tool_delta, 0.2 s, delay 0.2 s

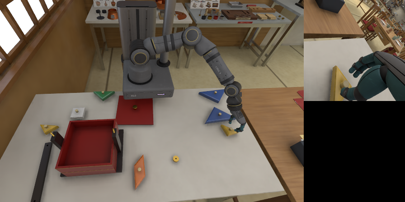R 462 687 413, 0 100 0, 46 0 -89, 32, tips 13 17 104, 20 61 106, 5 62 106. Base. Camera 754, 3 77 64, 100 -4 0

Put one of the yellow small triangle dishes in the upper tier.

R497500525500500500482t500509501i500490500m500490500 B500500500
